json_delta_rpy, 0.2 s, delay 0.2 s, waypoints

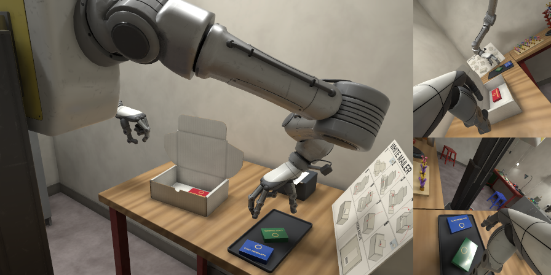R 451 -368 91, 0 0 -100, -60 80 -1, 101, tips 9 -7 134, 26 110 136, 7 110 135, -11 44 71. L 487 168 184, 7 -33 -94, -18 92 -34, 12, tips 16 -31 122, 18 -70 124, 7 -47 80, -11 -43 71. Base. Camera -362 -635 618, 80 49 -34, 53 -85 1

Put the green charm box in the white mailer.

{"right": {"position": {"x": -1.8, "y": -1.3, "z": -23.8}, "rotation": {"roll": 0.1, "pitch": 0.1, "yaw": -0.3}, "grip": 0.86, "thumb": {"thumb_x": 1.2, "thumb_y": 6.1, "thumb_z": 0.1}, "index": {"index_x": 0.0, "index_y": -5.5, "index_z": 0.0}, "middle": {"middle_x": 0.0, "middle_y": -5.8, "middle_z": 0.0}, "ring": {"ring_x": 0.0, "ring_y": 0.0, "ring_z": 0.1}}, "left": {"position": {"x": -0.3, "y": -0.1, "z": 0.2}, "rotation": {"roll": -0.1, "pitch": -0.2, "yaw": 0.0}, "thumb": {"thumb_x": 0.3, "thumb_y": 0.2, "thumb_z": 0.0}, "index": {"index_x": -0.3, "index_y": 0.1, "index_z": 0.0}, "middle": {"middle_x": -0.1, "middle_y": 0.0, "middle_z": -0.1}, "ring": {"ring_x": 0.0, "ring_y": 0.0, "ring_z": 0.2}}, "base": {"forward": -0.1, "left": -0.2, "turn_left": 0.0}}
